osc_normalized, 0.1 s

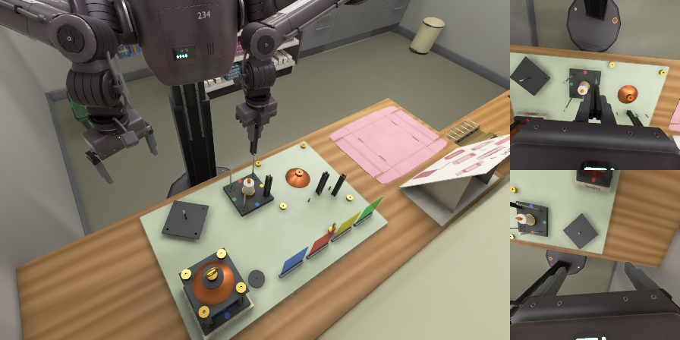R 403 -249 322, 0 0 -100, 41 -91 0, 110. L 355 99 250, -1 0 -100, -15 99 0, 16. Base. Camera 880 -174 818, -55 30 -78, 41 91 6

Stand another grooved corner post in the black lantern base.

[0.000, 0.003, 0.001, 0.000, 0.000, 0.000, -1.00, -0.004, 0.005, -0.013, 0.000, 0.000, 0.000, 0.81, 0.000, 0.000, 0.000]
